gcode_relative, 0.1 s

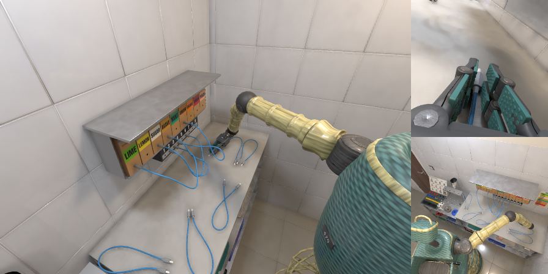R 581 -774 30, 61 70 -36, 75 -66 0, 16. Base. Camera 501 319 919, 10 -81 -57, -99 -10 -2

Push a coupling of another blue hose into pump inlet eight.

G91 G1 X0.1 Y-0.3 Z2.4 A-0.1 B0.2 C-0.5 S8.1
